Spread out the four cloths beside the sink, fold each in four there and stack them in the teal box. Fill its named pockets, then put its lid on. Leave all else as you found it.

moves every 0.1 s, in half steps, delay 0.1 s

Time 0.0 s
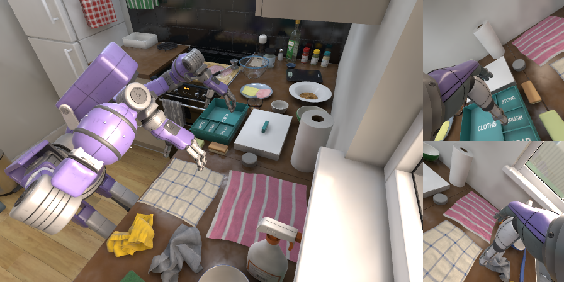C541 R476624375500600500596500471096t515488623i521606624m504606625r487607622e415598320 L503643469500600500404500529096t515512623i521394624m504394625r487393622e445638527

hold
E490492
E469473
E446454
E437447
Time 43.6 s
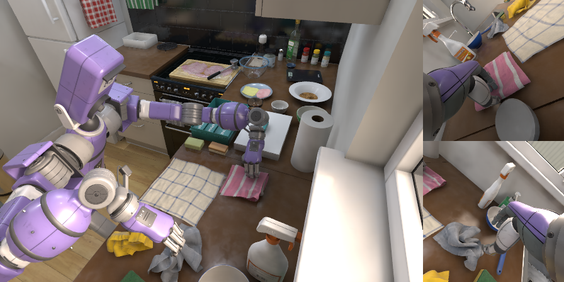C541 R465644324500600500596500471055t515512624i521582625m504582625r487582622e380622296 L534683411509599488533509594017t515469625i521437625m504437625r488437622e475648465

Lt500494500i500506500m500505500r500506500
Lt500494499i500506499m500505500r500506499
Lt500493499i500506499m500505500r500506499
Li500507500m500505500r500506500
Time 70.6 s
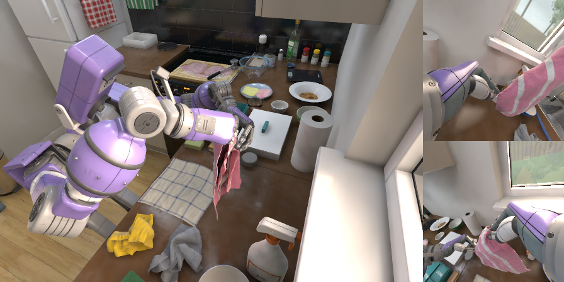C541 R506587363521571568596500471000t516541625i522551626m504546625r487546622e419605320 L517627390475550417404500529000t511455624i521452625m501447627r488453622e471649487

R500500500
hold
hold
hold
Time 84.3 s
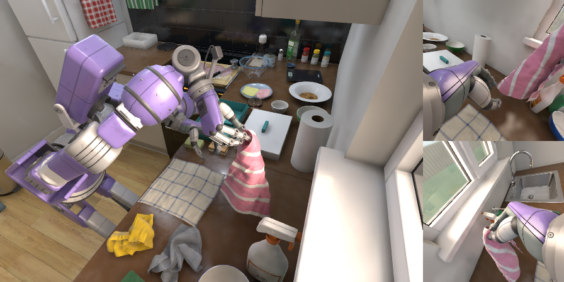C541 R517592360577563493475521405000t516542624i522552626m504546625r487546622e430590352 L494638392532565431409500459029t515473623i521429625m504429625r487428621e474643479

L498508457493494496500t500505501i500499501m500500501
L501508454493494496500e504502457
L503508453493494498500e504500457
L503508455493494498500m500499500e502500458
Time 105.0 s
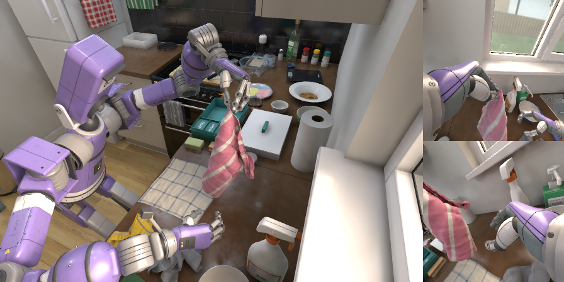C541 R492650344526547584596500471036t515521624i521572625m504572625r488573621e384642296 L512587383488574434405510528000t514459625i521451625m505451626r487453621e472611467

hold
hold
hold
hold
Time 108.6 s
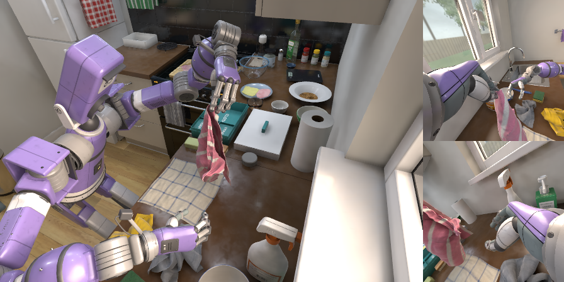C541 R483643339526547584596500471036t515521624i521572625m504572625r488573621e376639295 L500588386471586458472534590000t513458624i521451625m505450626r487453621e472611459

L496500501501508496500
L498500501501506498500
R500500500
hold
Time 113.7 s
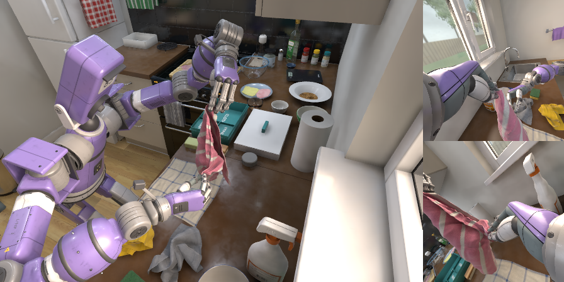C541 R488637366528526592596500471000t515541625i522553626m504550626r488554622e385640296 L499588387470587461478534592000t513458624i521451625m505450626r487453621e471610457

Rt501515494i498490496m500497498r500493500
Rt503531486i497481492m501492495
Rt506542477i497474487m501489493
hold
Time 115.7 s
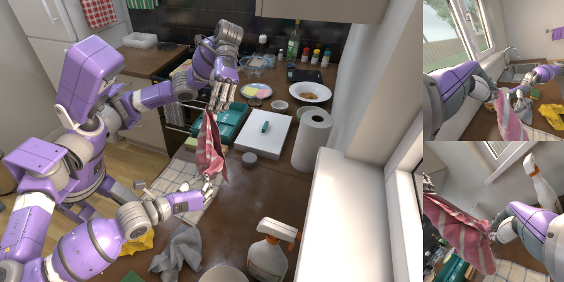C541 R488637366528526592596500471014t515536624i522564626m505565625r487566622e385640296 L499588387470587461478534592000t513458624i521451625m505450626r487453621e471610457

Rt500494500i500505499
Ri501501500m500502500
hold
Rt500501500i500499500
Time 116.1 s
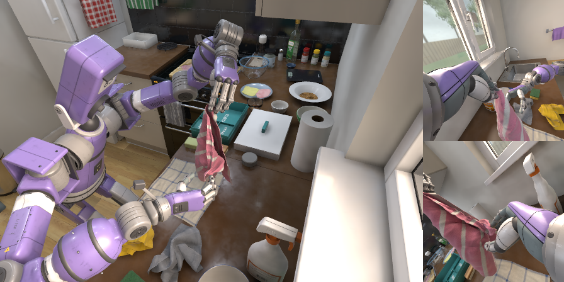C541 R488637366528526592596500471043t515517624i521576625m504576625r488575621e385640296 L499588387470587461478534592000t513458624i521451625m505450626r487453621e471610457

hold
hold
hold
R501500498
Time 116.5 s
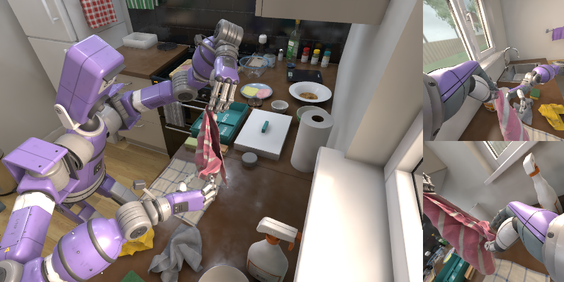C541 R488637366528526592596500471042t515518624i521575625m504576626r488576621e385640296 L499588387470587461478534592000t513458624i521451625m505450626r487453621e471610457

hold
R503498495
R502498493
R504498493
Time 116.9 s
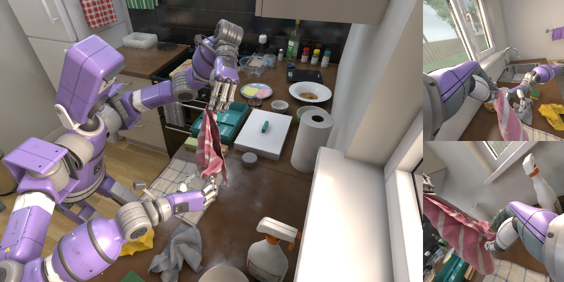C541 R488636365528526592596500471042t515518624i521575625m504576626r488576621e385640296 L499588387470587461478534592000t513458624i521451625m505450626r487453621e471610457

R504498493
R502498493
R502498493
R502498493
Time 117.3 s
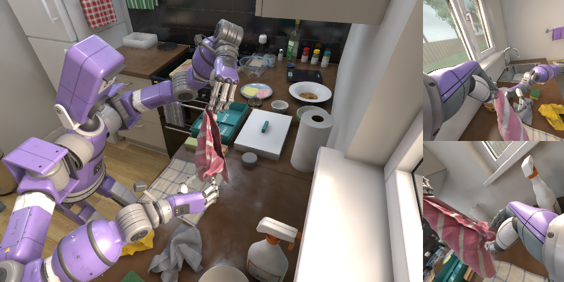C541 R489636363528526592596500471042t515518624i521575625m504576626r488576621e385640296 L499588387470587461478534592000t513458624i521451625m505450626r487453621e471610457

R503498495
hold
R501500498
hold
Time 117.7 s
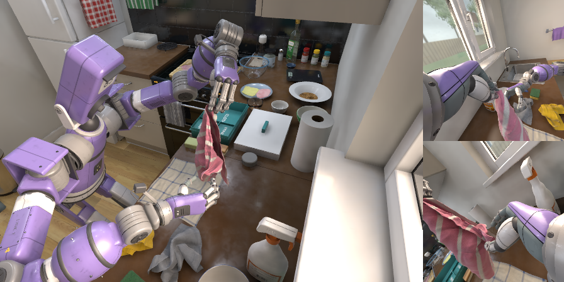C541 R489636362528526592596500471042t515518624i521575625m504576626r488576621e385640296 L499588387470587461478534592000t513458624i521451625m505450626r487453621e471610457

hold
hold
hold
hold
R501500504
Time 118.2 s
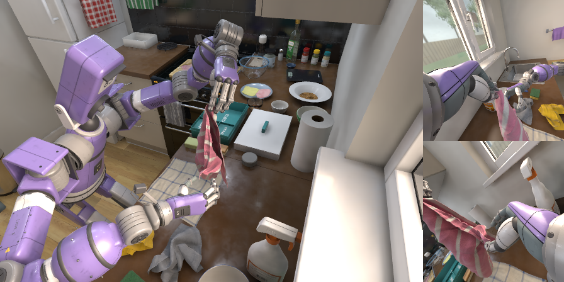C541 R489636362528526592596500471042t515518624i521575625m504576626r488576621e385640296 L499588387470587461478534592000t513458624i521451625m505450626r487453621e471610457

R502500506
R501500510
R502502514
R502502514
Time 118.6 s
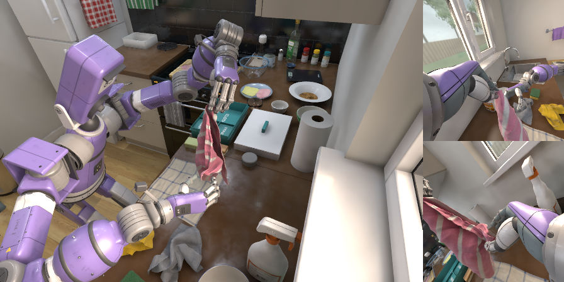C541 R490636364528526592596500471042t515518624i521575625m504576626r488576621e386640296 L499588387470587461478534592000t513458624i521451625m505450626r487453621e471610457

R502502514
R504500513
R503500511e509492502
R502502508e504492501 Le498498509
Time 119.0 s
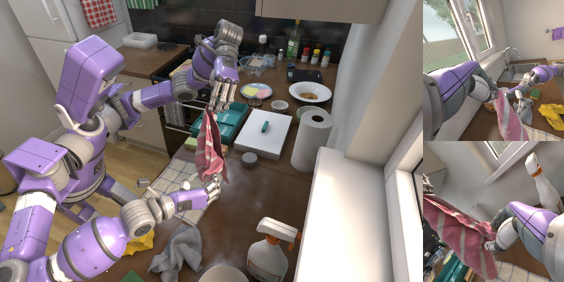C541 R490636367528526592596500471042t515518624i521575625m504576626r488576621e388640296 L499588387470587461478534592000t513458624i521451625m505450626r487453621e471610457

R502500506
hold
hold
hold
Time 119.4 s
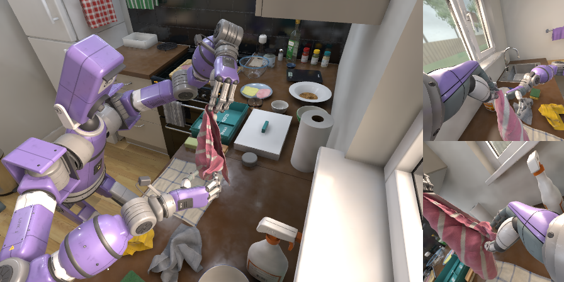C541 R491636368528526592596500471042t515518624i521575625m504576626r488576621e389639297 L499588387470587461478534592000t513458624i521451625m505450626r487453621e471609458

hold
Rt500503500i500498500m500497500r500498500
Rt500505500i500495500m500495500r500495500
Rt500505500m500494500
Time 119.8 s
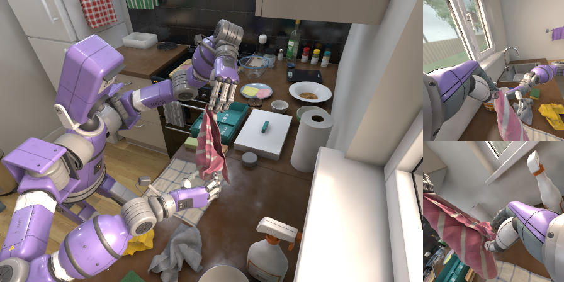C541 R491636368528526592596500471038t515520624i521573625m504573626r488574621e388639297 L499588387470587461478534592000t513458624i521451625m505450626r487453621e471609458

Rt500505500i500495500m500494500r500495500
Rt500504500i500495500m500494500r500495500
Rt500504500i500495500m500494500r500495500
Rt500504500i500495500m500494500r500495500
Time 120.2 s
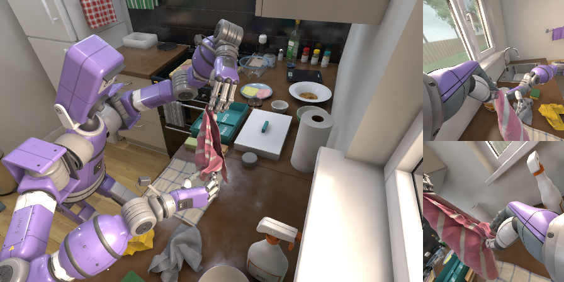C541 R491636368528526592596500471027t516525625i521568625m504566626r488568621e388639297 L499588387470587461478534592000t513458624i521451625m505450626r487453621e471609458

Rt499505500i500495500m500494500r500495500
Rt499505500i500495500m500494500r500496500
Rt500505500i500495500m500494500r500495500
Rt500505500i500495500m500494500r500495500
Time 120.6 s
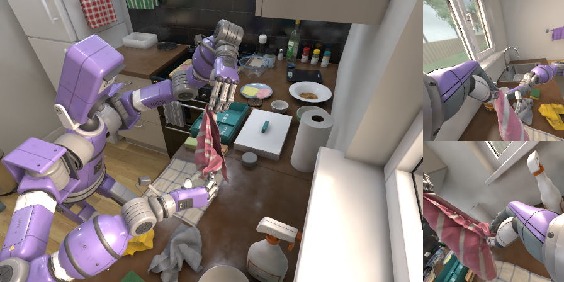C541 R491636368528526592596500471015t515531625i521562625m504559626r488562621e388639297 L499588387470587461478534592000t513458624i521451625m505450626r487453621e471609458

Rt500505500i500495500m500494500r500495500
Rt500505500i500495500m500494500r500495500
Rt500505500i500495500m500494500r500495500
Rt500506500i500494500m500494500r500495500
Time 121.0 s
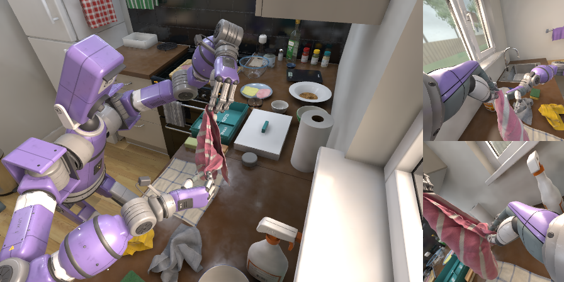C541 R491636368528526592596500471002t515536625i521556626m504552626r488556622e388639297 L499588387470587461478534592000t513458624i521451625m505450626r487453621e471609458

Rt500506500i500494500r500495500
Rt500507500i500494499m500497499r500495500
Rt500508499i500494498r500495500
Rt501511496i499493497m500496497
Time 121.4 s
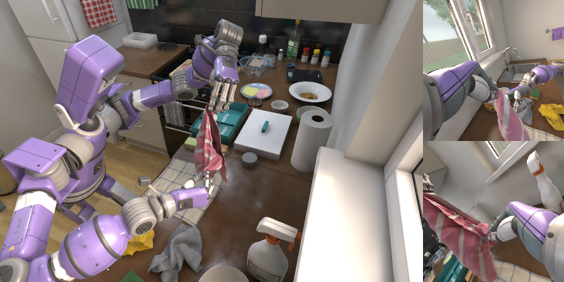C541 R491636368528526592596500471000t515539626i522552626m504548627r488549622e388639297 L499588387470587461478534592000t513458624i521451625m505450626r487453621e471609458

Rt502525489i498484493m501492495
Rt505538480i497476489m502488493
Rt505541477i496474487m502488493
hold
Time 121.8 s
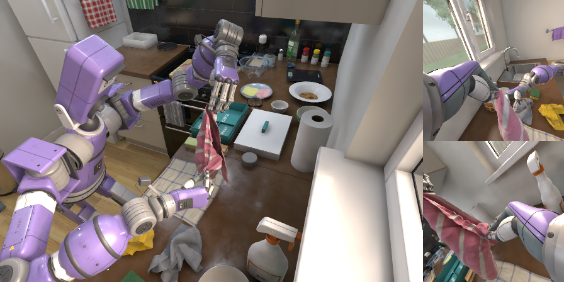C541 R491636368528526592596500471000t515542625i522551626m503546625r488547622e388639297 L499588387470587461478534592000t513458624i521451625m505450626r487453621e471609458

hold
hold
hold
hold
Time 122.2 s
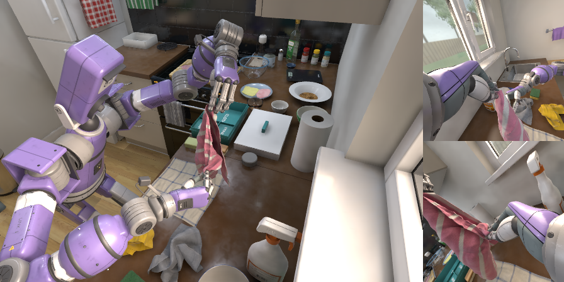C541 R491636368528526592596500471000t515542625i522551626m503546625r488547622e388639297 L499588387470587461478534592000t513458624i521451625m505450626r487453621e471609458

hold
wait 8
R499500496501500504500 L501502502500496500500
R500500492502502508500 L504504505500492500500
R500498487503504511500 L507506510500488500500
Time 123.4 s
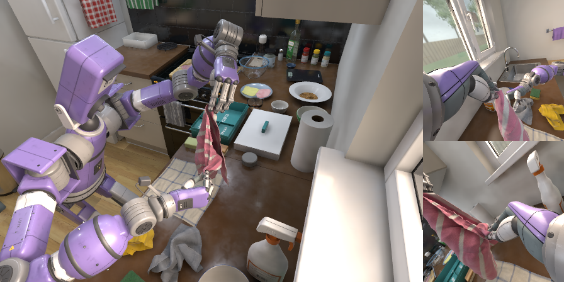C541 R491636367528526592596501471000t515542625i522551626m503546625r488547622e388639297 L499588387471587460477534591000t513458624i521451625m505450626r487453621e471610459

R499496484505504515500 L508506514502486501500
R500492479508504519500 L511508517503482503500
R500492479508506521500 L513510517503480503500
R502490479509506522500 L513512517502480501500
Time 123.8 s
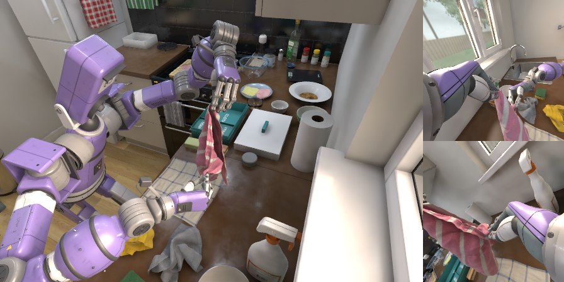C541 R491635364528526593594512469000t515542625i522551626m503546625r488547622e388638296 L501590390474587459467532589000t514458624i521451625m505450626r487453621e472612463

R502490479509506522500 L514512519502478501500
R502488479506504521500 L513512517503478503500
R503488480507504523500 L513512517503480503500
R503486482509506522500 L511510517501480504500
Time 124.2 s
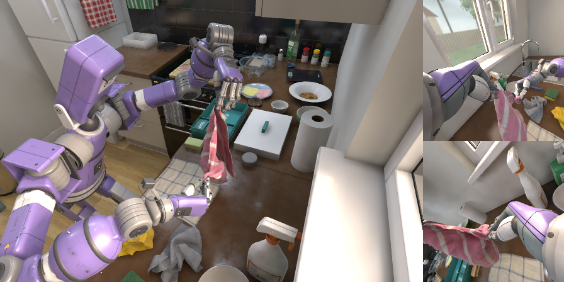C541 R491633359527524593589529466000t515542625i522551626m504546625r488547622e388635296 L504592393480588457453530583000t514458624i521451625m505450626r487453621e473616469

R504486484509506522500 L511510517501478504500
R506486484508506521500 L511512517502478501500
R506486486508504521500 L511514516502480501500
R505486488509504522500 L513514515501480504500
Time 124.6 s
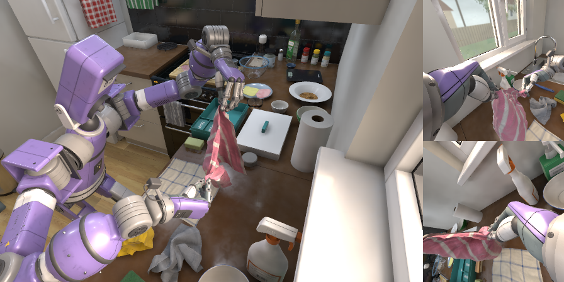C541 R492630356527523593582546465000t515543625i522551626m504546625r488547622e390633297 L507595397485588455440528575000t514458624i521451625m505450626r487453621e473618474

R506484492509504522500 L513512515501480504500
R508482491511506522500 L511510517501480504500
R508482491510506520500 L511512516503482503500
R508480491508504521500e519478507 L511514516503482503500
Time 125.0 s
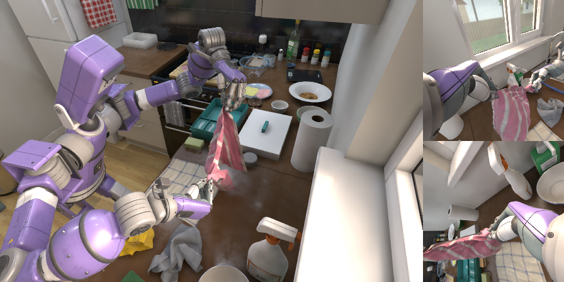C541 R493626353527520594572561466000t515543624i522551626m504546625r488547622e394630298 L510597400489588454428526565000t514458624i521451625m505451626r487453621e473620479

R507478494511504522500 L510514514501480504500
R507476494511506522500 L511512516501480502500
R508476493511506522500 L511512516501480502500
R508476493510504520500 L510512514501482504500
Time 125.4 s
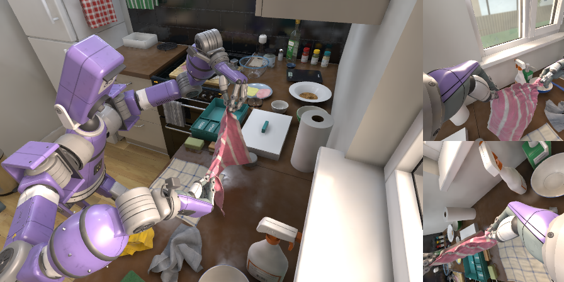C541 R495621352527518595560574469000t515543624i522551626m504546625r488547622e398626300 L512600404494588454419523554000t514458624i521450625m505451626r487453621e472621482

R508474493512504519500 L510514514501482504500
R509472495512504519500 L510514514503482503500
R509470495512504519500 L510514514501482504500
R509470495510506520500 L508512512501482504500e494498516
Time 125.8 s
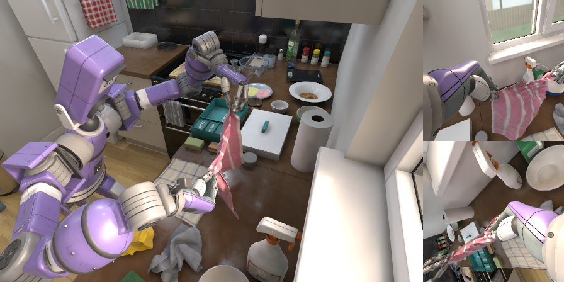C541 R496616350528514595547585474000t515543624i522551626m504546625r488547622e404622303 L515603407498589454412520543000t514458624i521450625m505451626r487453621e472622485

R509474495510504518500 L508512512501484504500
R508478498509504516500 L507508510501486502500
R506482498508504512500 L506510507501490502500
R504484499505502509500 L504506505501492502500
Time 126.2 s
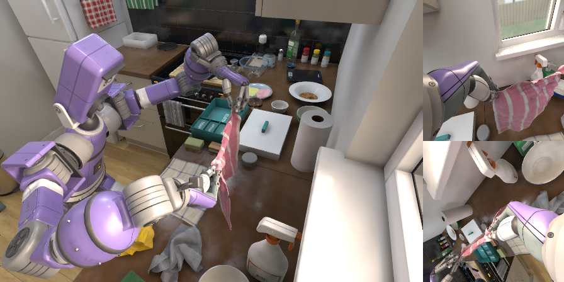C541 R498610349529510595534592480000t515543624i522552626m504546625r488547622e409618307 L517606409502589454407518532000t514458624i521450625m505451626r487453621e471622487

R504490499504502505500 L503504503
L501502502500498500500
R500498500
hold
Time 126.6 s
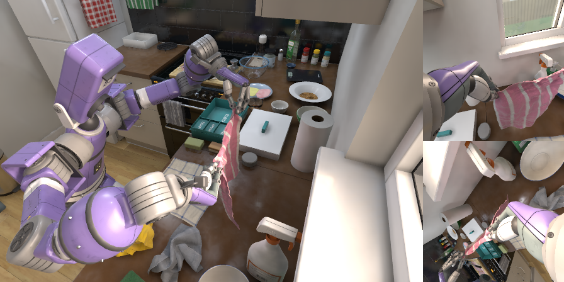C541 R499608349530509595529594482000t515543624i522552626m504546625r488547622e410616308 L517607410503589455406517528000t514458624i521450625m505451626r487453621e471622488

hold
hold
hold
R500500500501500502500
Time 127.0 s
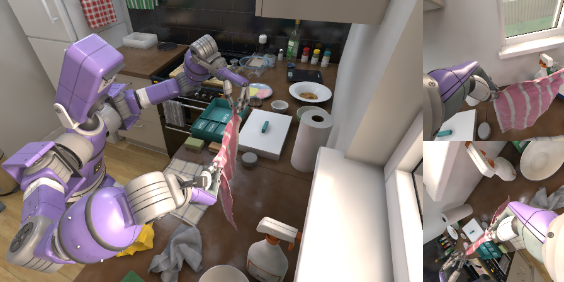C541 R499607349531509595530594482000t515543624i522551626m504546625r488547622e410616308 L517607410503589455406518528000t514458624i521450625m505451626r487453621e471622488

hold
hold
hold
hold
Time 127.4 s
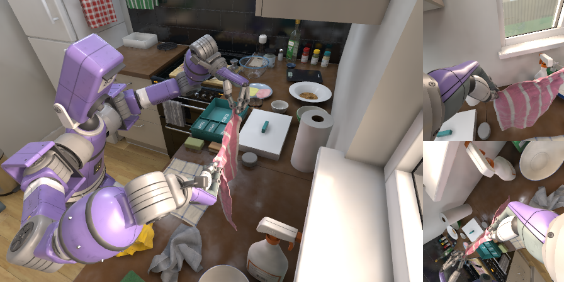C541 R499607349530509595529594482000t515543624i522551626m504545625r488547622e411616308 L517607410503589455406518529000t514458624i521450625m505451626r487453621e471622488

hold
hold
hold
hold
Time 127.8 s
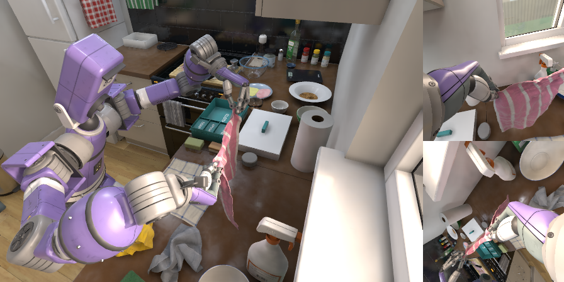C541 R499607349530509595529594482000t515543624i522551626m504545625r488547622e411616308 L517607410503589455406518529000t514458624i521450625m505451626r487453621e471622488

hold
hold
hold
hold
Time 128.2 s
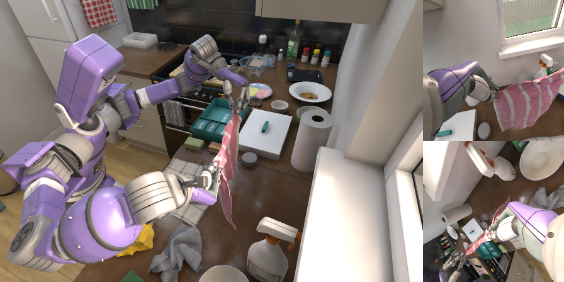C541 R499607349530509595529594482000t515543624i522552626m504545625r488547622e411616308 L517607410503589455406518529000t514458624i521450625m505451626r487453621e471622488

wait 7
R502500499 L502500499
R511500495500506500500 L515500495501500496500
R522500491502512501500 L531500491500500492500
R538500487502520501500 L548502486498502488500
